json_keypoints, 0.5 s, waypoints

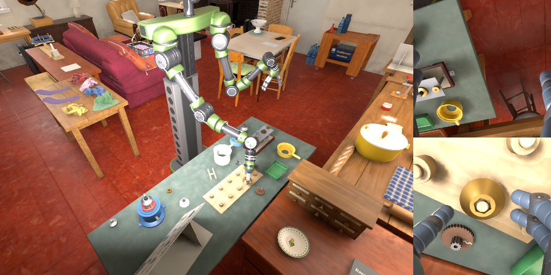R 691 -170 815, 0 0 -100, -58 82 0, 62, tips 0 -40 145, 12 39 147, -12 39 146. L 385 481 1067, 0 0 -100, 34 94 0, 126, tips 0 75 145, 12 -74 147, -12 -74 147. Base. Camera 1136 -902 1875, -56 51 -66, 69 72 -3
{"right": {"points": [691.2, -170.6, 935.5, 715.1, -204.0, 815.4, 667.6, -136.7, 815.5], "thumb": [0.0, -40.4, 145.3], "index": [11.5, 39.2, 146.6], "middle": [-11.5, 39.0, 146.4]}, "left": {"points": [384.5, 480.6, 1186.9, 409.9, 549.3, 1067.0, 359.7, 412.0, 1066.9], "thumb": [0.0, 75.2, 145.4], "index": [11.5, -74.1, 146.5], "middle": [-11.5, -74.1, 146.5]}, "base": [0.0, 0.0, 0.000]}

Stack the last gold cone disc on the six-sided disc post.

{"right": {"points": [691.1, -170.1, 914.7, 715.2, -203.7, 794.6, 666.7, -136.2, 794.7], "thumb": [0.0, -40.7, 145.3], "index": [11.5, 39.9, 146.6], "middle": [-11.5, 39.3, 146.4]}, "left": {"points": [384.8, 480.8, 1186.7, 410.2, 549.5, 1066.8, 360.0, 412.3, 1066.6]}, "base": [0.0, 0.1, 0.000]}
